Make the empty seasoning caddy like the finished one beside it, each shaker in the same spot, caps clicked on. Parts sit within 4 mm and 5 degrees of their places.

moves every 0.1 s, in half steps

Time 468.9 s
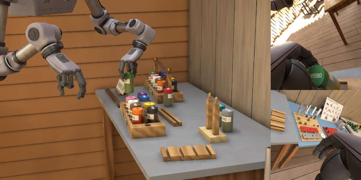C513 R445575570500600500585500448062t514508624i524585625m505585626r489540566l473538559e363562622 L490595718500600500579500562040t515483624i523427625m505428625r488457556l472460550e457536789

L497556497
L499562499
L500564500
L500564500
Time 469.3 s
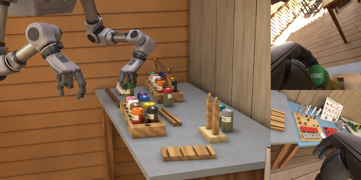C513 R445575570500600500585500448062t514508624i524585625m505585626r489540566l473538559e363562622 L490608718500600499579500562040t515483624i523427625m505428625r488457556l472460550e449546779

L500558500
L500548500
L500536500
L500526500
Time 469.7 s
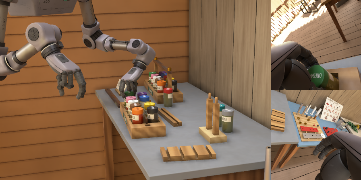C513 R445575570500600500585500448062t514508624i524585625m505585626r489540566l473538559e363562622 L490617718500600500579500562040t515483624i523427625m505428625r488457556l472460550e444552771

L501516499
L501510501
hold
hold
L500500500
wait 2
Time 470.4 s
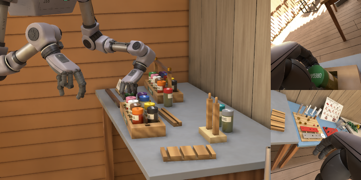C513 R445575570500600500585500448062t514508624i524585625m505585626r489540566l473538559e363562622 L490619718500600500579500562040t515483624i523427625m505428625r488457556l472460550e444553770

hold
Lt501479496i499510498m500510497
Lt500491499i500504500m500504499
Lt500501500i500499500m500500501
Lm500499500
hold
Lt500501500i500499500m500499499
Lt500502500i500498500m500498500
Lt500505500i501494500m500493500r500501502l500501502
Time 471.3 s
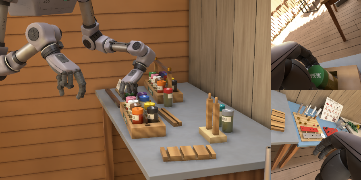C513 R445575570500600500585500448062t514508624i524585625m505585626r489540566l473538559e363562622 L490619718500600500579500562047t515487624i523424625m505425625r488457556l472460550e444553770

Lt500507500i501491500m500489500r500501505l501502505
Lt500505500i501492500r500502506l501502506
Lt500502500r500502506l500502505
Lr500501505l500501504
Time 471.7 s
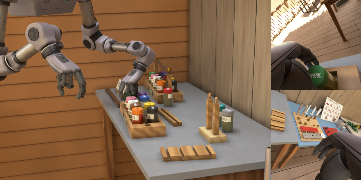C513 R445575570500600500585500448062t514508624i524585625m505585626r489540566l473538559e363562622 L490619718500600500579500562062t514492624i524415625m505415625r489460563l473463557e444553770

L500498500
L500470500r500500502
L501436501
L511424509500502500500
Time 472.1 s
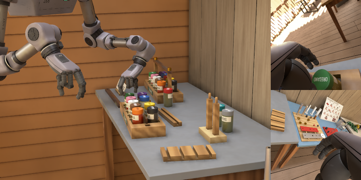C513 R445575570500600500585500448062t514508624i524585625m505585626r489540566l473538559e363562621 L490611718501600500579500562062t514492624i524415625m505415625r489460566l473463559e446550774

L525434517
L546460531499502501500l500500501
L567488547
L581508553500504500500
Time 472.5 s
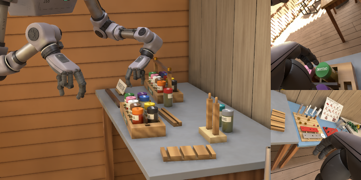C513 R445575570500600500585500448062t514508624i524585625m505585626r489540566l473538559e363562622 L501604726500600500580500561062t514492624i524415625m505415625r489460566l473463560e458540784

L587514555500504500500
L588516557500504500500
L587516558500504500500
L587518558501504499500
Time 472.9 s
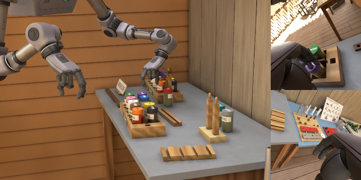C513 R445575570500600500585500448062t514508624i524585625m505585626r489540566l473538559e363562622 L519607738499600499581501558062t514492624i524415625m505415625r489460566l473463560e469539781

L587518558501504499500
L585518557501504499500
L580518551501504499500
L561514541
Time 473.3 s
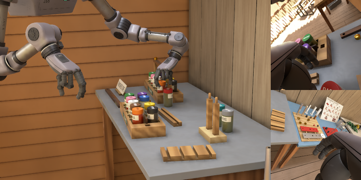C513 R445575570500600500585500448062t514508624i524585625m505585626r489540566l473538559e363562622 L537611749500600498583501556062t514492624i524415625m505415625r489460566l473463560e482540769

L540510528
L520506515504502499500
hold
hold
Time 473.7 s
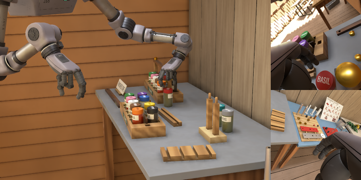C513 R445575570500600500585500448062t514508624i524585625m505585626r489540566l473538559e363562622 L541612752500600500583500555062t514492624i524415625m505415625r489460566l473463560e487540764

hold
L500516500500492500500t501499500i500502500m500501500
L497532500500486500500t501496500i500505500m500505500
L497540500500488500500t500495500i499505500
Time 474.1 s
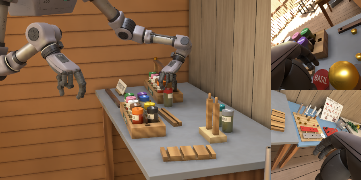C513 R445575570500600500585500448062t514508624i524585625m505585626r489540566l473538559e363562622 L540616752500600500580500561057t515490624i524418625m505418625r489460566l473463560e487541762

L497540500t500495500i499505500m500505500
L501530499t500496500i500505500m500505500
L500520500t500496500i500505500m500505500
L500508500t500496500i500504500m500505500
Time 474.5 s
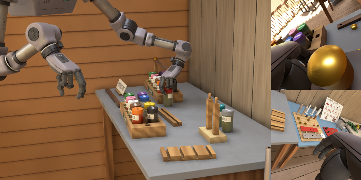C513 R445575570500600500585500448062t514508624i524585625m505585626r489540566l473538559e363562622 L540622752500600500579500561046t515485625i523425625m505424625r489460566l473463560e489542758

Lt500496500i500504500m500505500
Lt500501500i500499500m500505500
Lt500499500i500499500m500501500
Lt501490499i500504500m500503499r500500499l500500499
Lt501480497i499509499m500507498r500500497l500500497
Lt502475495i499511498m500511497
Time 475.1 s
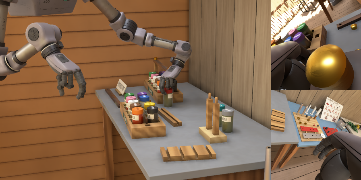C513 R445575570500600500585500448062t514508624i524585625m505585626r489540566l473538559e363562622 L540622752500600500579500561041t515483625i523426625m505427625r489460565l473463559e489542758

Lt501477495r500500497l500500497
L500498500t502476494i499513497m500513496r500500497
L500488500500498500500r500500497l500500498
L501474501r500500497l500500498
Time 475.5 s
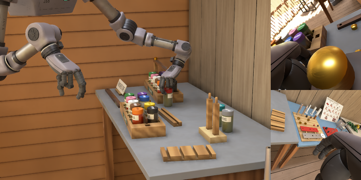C513 R445575570500600500585500448062t514508624i524585625m505585626r489540566l473538559e363562622 L540621752500600500579500562040t515482624i523426625m505427625r489460561l473463555e489542759

L501452501
L501432501r500499497l500499498
L500418500
L500412500
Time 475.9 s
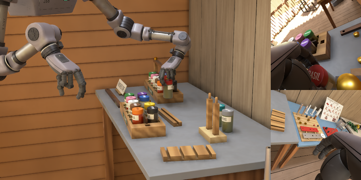C513 R445575570500600500585500448062t514508624i524585625m505585626r489540566l473538559e363562621 L540608752500600500579499562040t515482624i523426625m505427625r488459557l473462553e485538769

L500412500r500499499l500499498
L500418500
L500438500
L500460500r500499499l500499499
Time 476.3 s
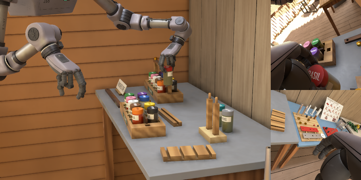C513 R445575570500600500585500448062t514508624i524585625m505585626r489540566l473538559e363562621 L540593752501600501579499562040t515482624i523426625m505427625r488458556l472461551e485529780

L500480500
hold
hold
hold
hold
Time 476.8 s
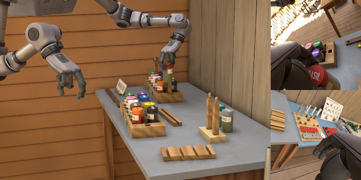C513 R445575570500600500585500448062t514508624i524585625m505585626r489540566l473538559e363562622 L540589752500600500578500562040t515482624i523426625m505427625r488457555l472460550e485527782

B502496504
B506488512
B511478522
B516470531
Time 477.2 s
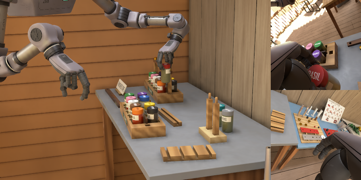C513 R448575567500600500587500451062t514508624i524585625m505585626r489540566l473538559e364562615 L537589752500600500576500565040t515482624i523426625m505427625r488457555l472460550e481527779

B521462539
B525456545
B528450551
B531446556
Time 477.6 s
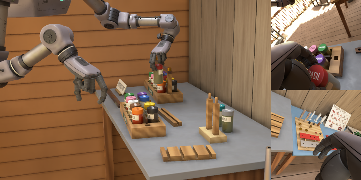C513 R465575551500600500593500464062t514508624i524585625m505585626r489540566l473538559e373562591 L526589747500600500566500575040t515482624i523426625m505427625r488457555l472460550e468527768

B533442560
B535439564
B535440563
B536439564
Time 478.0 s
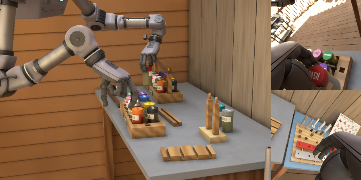C513 R489575536500600500598500482062t514508624i524585625m505585626r489540566l473538559e391562558 L512589740500600500551500586040t515482624i523426625m505427625r488457555l472460550e452527750

B534441561
B532444557
B529449553
B526454548
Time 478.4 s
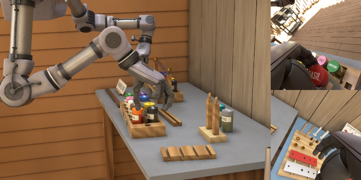C513 R513575525500600500600500499062t514508624i524585625m505585626r489540566l473538559e413562530 L502589730500600500536500593040t515482624i523426625m505427625r488457555l472460550e440527730

B522460542
B519466535
B513475525
B508484517
